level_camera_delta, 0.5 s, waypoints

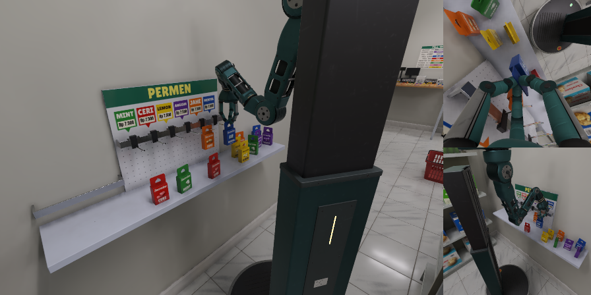R 29 273 993, -1 100 1, -28 0 -96, 1, tips 0 -8 153, 10 6 153, -6 4 153. Base. Camera 508, -1 38 92, 100 3 0

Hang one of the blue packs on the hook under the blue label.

R477505526504501505499t500505497i493495496m507496496 B500500500
